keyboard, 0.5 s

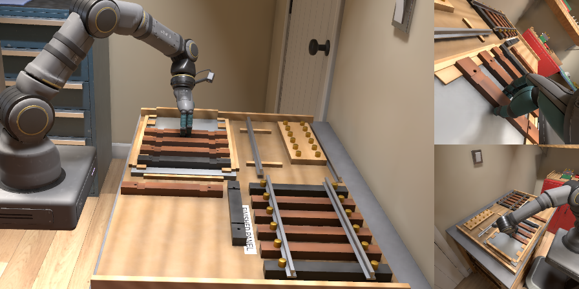R -51 530 1240, 0 100 0, 5 0 -100, 27, tips 13 20 106, 18 60 107, 4 60 108. Base. Camera 578, 2 41 91, 100 -6 0

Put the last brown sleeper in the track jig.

> r6 w1 z5 thumb 0 -2 -2 index -1 1 -2 middle 0 1 -3
